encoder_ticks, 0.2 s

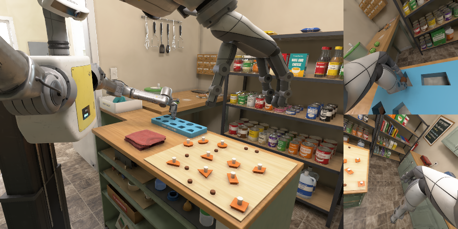R joints 1 124 13 123 101 -54 45, 532 -415 436, 0 0 -100, 100 0 0, 104, tips 9 -10 133, 25 112 135, 7 113 135, -11 113 131. L joints 6 72 -20 92 31 -70 86, 535 714 53, 2 3 -100, -44 -90 -4, 8, tips 15 -32 135, 17 -65 136, 7 -47 76, -11 -45 67. Torso joints 810. Base. Camera 363 -772 515, 10 95 -28, 99 -10 0
2060,3457,2200,3449,3193,1438,2556,104,9,-10,133,25,112,135,7,113,135,-11,113,131,2122,2868,1815,3099,2399,1248,3030,8,15,-32,135,17,-65,136,7,-47,76,-11,-45,67,810,0,0,2048

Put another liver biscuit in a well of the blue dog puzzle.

2060,3456,2200,3449,3193,1438,2556,104,9,-10,133,25,112,135,7,113,135,-11,113,131,2122,2869,1816,3100,2400,1247,3029,10,16,-32,135,17,-67,136,7,-47,76,-11,-45,67,810,0,0,2048
